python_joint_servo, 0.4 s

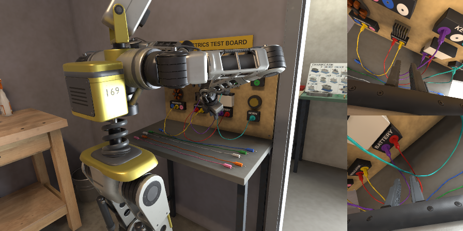R joints 93 40 -116 117 -143 55 -58, 486 -103 138, 61 19 -77, -23 -89 -40, 21. L joints 103 13 -96 97 -110 89 -81, 502 8 285, 53 11 -84, 23 -97 3, 21. Torso joints 476. Base. Camera -417 -600 461, 73 62 -29, 63 -77 -5
right.servo_j([1.615, 0.694, -2.022, 2.047, -2.492, 0.960, -1.015])
right.gripper.move(0.021)
left.servo_j([1.806, 0.224, -1.670, 1.694, -1.922, 1.551, -1.420])
left.gripper.move(0.021)
torso.move(0.476)
base.move(0.000, 0.000, 0.000)

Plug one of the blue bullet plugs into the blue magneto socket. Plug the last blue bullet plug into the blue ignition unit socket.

right.servo_j([1.550, 0.703, -2.034, 2.279, -2.527, 1.365, -0.684])
left.servo_j([1.723, 0.336, -1.757, 1.932, -1.959, 1.671, -1.017])
torso.move(0.473)
